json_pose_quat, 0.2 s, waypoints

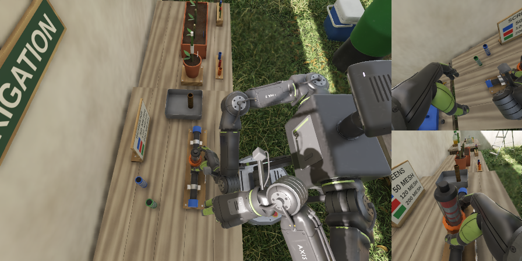R 495 -4 106, 69 -16 -71, -23 -97 1, 67, tips 15 5 124, 24 87 125, 5 87 126, -10 42 58, -22 41 52. L 419 219 362, 0 0 -100, -99 -17 0, 75, tips 15 -2 124, 24 -92 126, 6 -92 126, -10 -40 66, -21 -39 59. Base. Camera 504 276 983, -1 -44 -90, -100 1 1
{"right": {"position": [0.495, -0.004, 0.106], "rotation": [0.047, 0.918, -0.104, 0.380], "gripper": 0.067, "thumb": [0.015, 0.005, 0.124], "index": [0.024, 0.087, 0.125], "middle": [0.005, 0.087, 0.126], "ring": [-0.010, 0.042, 0.058], "little": [-0.022, 0.041, 0.052]}, "left": {"position": [0.419, 0.219, 0.362], "rotation": [0.001, -0.765, 0.645, 0.001], "gripper": 0.075, "thumb": [0.015, -0.002, 0.124], "index": [0.024, -0.092, 0.126], "middle": [0.006, -0.092, 0.126], "ring": [-0.010, -0.040, 0.066], "little": [-0.021, -0.039, 0.059]}, "base": [0.000, 0.000, 0.000]}

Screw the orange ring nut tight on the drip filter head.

{"right": {"position": [0.495, -0.005, 0.106], "rotation": [-0.027, 0.921, 0.076, 0.381], "gripper": 0.071, "thumb": [0.014, 0.003, 0.124], "index": [0.024, 0.090, 0.125], "middle": [0.006, 0.090, 0.126], "ring": [-0.010, 0.041, 0.063], "little": [-0.021, 0.040, 0.057]}, "left": {"position": [0.419, 0.219, 0.363], "thumb": [0.015, -0.002, 0.125]}}
